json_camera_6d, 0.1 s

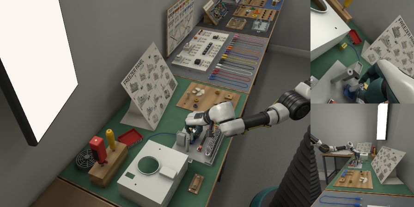R 168 132 1162, 2 63 77, -90 -33 29, 2, tips 15 35 124, 16 58 126, 6 45 63, -10 42 56, -22 42 51. Base. Camera 927, -3 -76 -64
{"arm": {"position": [0.168, 0.132, 1.162], "rotation": [-0.439, 0.701, -0.562, -0.898, -0.326, 0.295], "gripper": 0.002, "thumb": [0.015, 0.035, 0.124], "index": [0.016, 0.058, 0.126], "middle": [0.006, 0.045, 0.063], "ring": [-0.010, 0.042, 0.056], "little": [-0.022, 0.042, 0.051]}, "base": [0.000, 0.000, 0.000]}

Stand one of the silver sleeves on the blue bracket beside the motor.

{"arm": {"position": [0.168, 0.139, 1.168], "rotation": [-0.439, 0.700, -0.563, -0.898, -0.326, 0.295], "gripper": 0.000, "thumb": [0.016, 0.044, 0.121], "index": [0.018, 0.049, 0.123], "middle": [0.006, 0.045, 0.063], "ring": [-0.011, 0.042, 0.056], "little": [-0.022, 0.042, 0.051]}, "base": [0.000, 0.000, 0.000]}
